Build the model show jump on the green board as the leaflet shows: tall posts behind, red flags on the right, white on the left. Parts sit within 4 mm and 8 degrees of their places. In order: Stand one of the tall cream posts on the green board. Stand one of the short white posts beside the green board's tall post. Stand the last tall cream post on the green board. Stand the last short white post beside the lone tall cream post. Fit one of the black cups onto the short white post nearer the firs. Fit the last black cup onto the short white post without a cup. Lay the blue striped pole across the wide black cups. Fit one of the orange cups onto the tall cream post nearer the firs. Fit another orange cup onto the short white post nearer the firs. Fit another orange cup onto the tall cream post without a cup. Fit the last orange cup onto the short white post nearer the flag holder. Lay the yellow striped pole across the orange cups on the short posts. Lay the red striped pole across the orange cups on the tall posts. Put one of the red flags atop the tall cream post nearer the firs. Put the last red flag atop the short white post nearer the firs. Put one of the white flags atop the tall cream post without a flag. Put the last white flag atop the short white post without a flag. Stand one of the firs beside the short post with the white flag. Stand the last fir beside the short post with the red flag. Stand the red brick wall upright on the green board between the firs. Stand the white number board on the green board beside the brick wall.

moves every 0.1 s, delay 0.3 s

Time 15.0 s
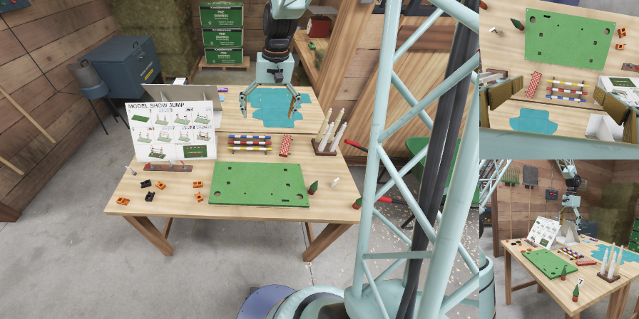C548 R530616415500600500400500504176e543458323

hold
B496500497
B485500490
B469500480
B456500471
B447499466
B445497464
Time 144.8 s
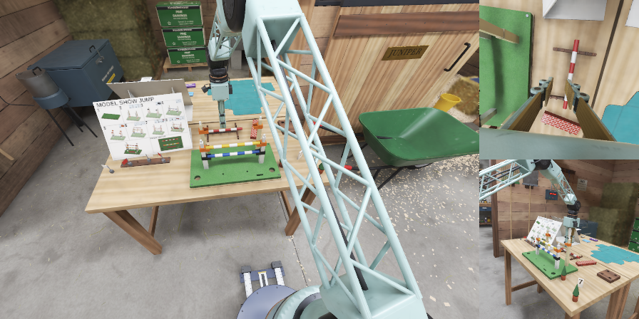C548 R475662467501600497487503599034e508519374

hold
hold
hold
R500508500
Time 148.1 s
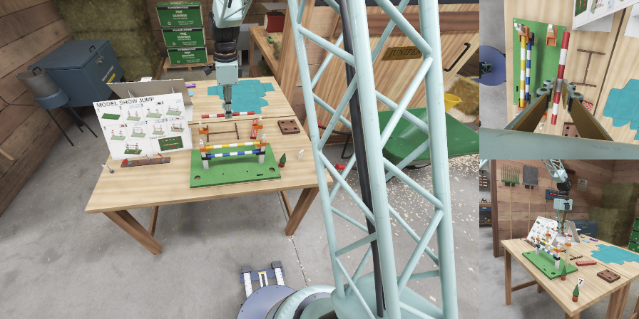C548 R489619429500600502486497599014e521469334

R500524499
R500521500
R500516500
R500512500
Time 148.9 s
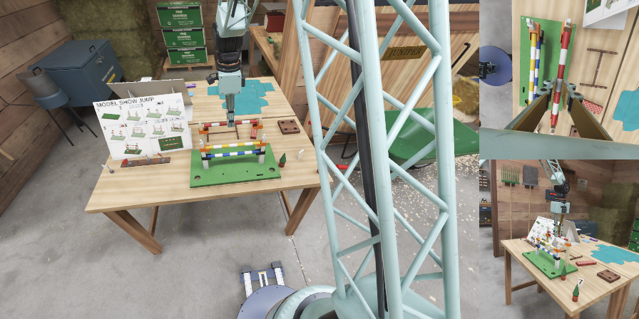C548 R490630425500600500486500599014e520472337

hold
R500502500
R501504500
R501506500
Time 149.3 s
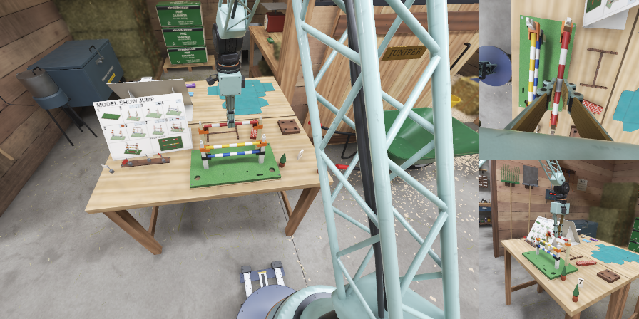C548 R490630425500600500486500599014e520472337

R500507499
R500509500
R500509500
R500507500
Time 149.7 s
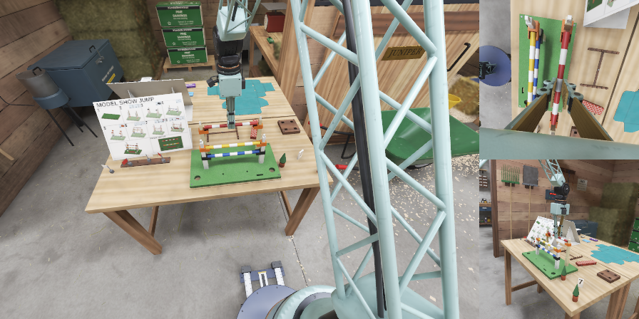C548 R490632425500600500486500599014e520473339

R500506499
hold
R500502500
hold
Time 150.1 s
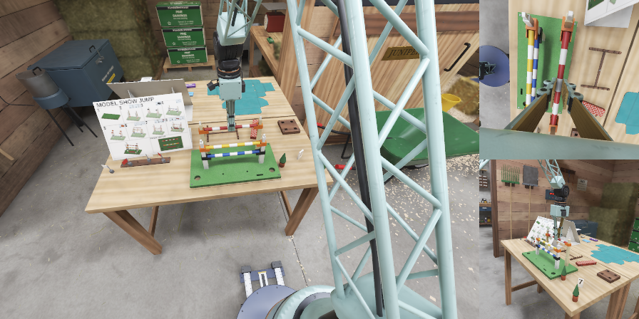C548 R490636425500600500486500599014e520474340

hold
R500501500500500500517
hold
hold
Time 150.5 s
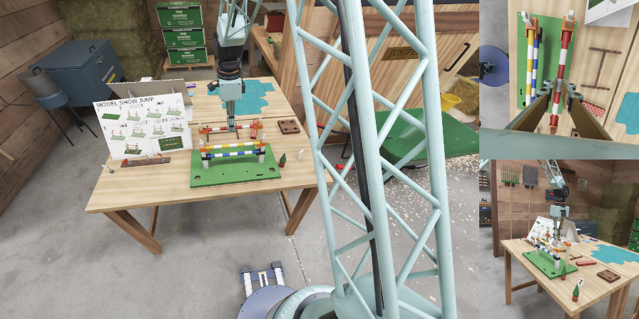C548 R490636425500600500486500599014e520474340

hold
hold
hold
R500496500
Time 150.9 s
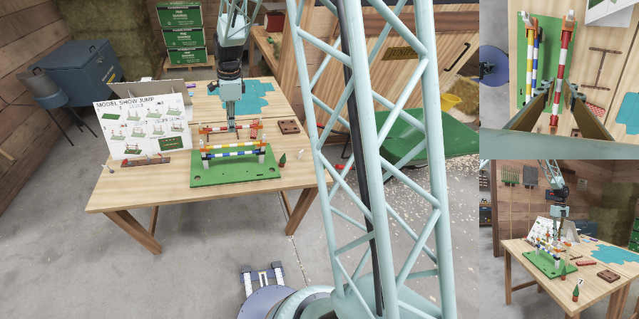C548 R490636425500600500486500599031e520474340

R500488500
R497477500500499500500
R491469499500496500500
R479467496500490500500
R464469494499483500500
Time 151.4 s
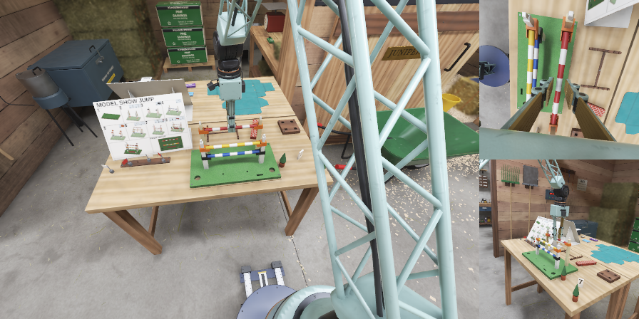C548 R490631425500600501486499599031e520472338

R454475493499477499500
R450483493500473499500
R450490492500471500500
R452495492499470501500
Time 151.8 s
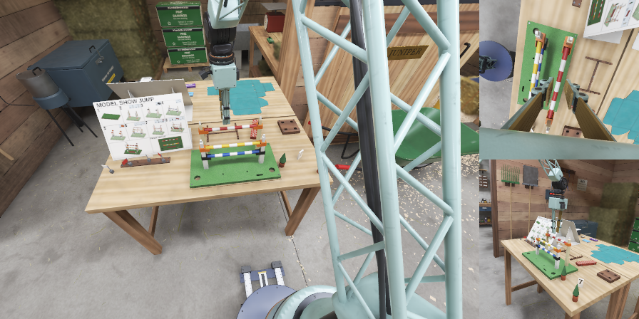C548 R480619423500600500469499595031e515469332

R454499493499470501500
R456502493500470501500
R457504493500470501500
R458506493500469501500
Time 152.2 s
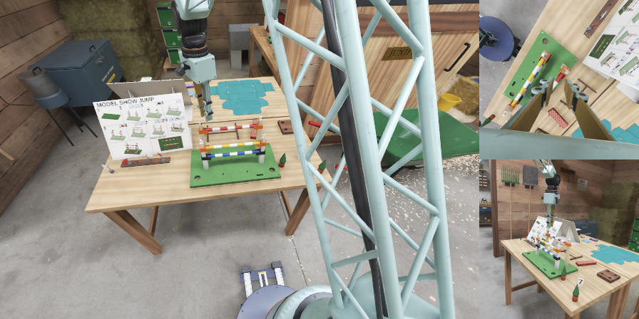C548 R457615419501600500428501569031e505471330

R459509494500469502500
R459511494500469502500
R461513494500470501500
R461516494500470501500
